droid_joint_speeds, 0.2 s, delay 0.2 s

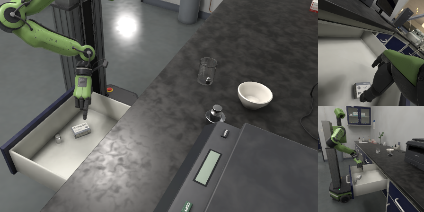R joints -51 68 127 -78 118, 255 -454 125, 3 -9 -100, 44 -89 10, 57, tips 15 -3 124, 15 96 126, 6 43 74, -10 41 66. Torso joints 633. Camera 867 -1163 981, -29 69 -67, 90 44 7

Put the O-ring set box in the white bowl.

[0.35, -0.46, -0.23, -0.21, -0.16, 0.40, 0.000, 0.000, 0.000, 0.000, 0.000, 0.000, 0.000, 0.000, 0.000, 0.000, 0.000, 0.000, 0.000]
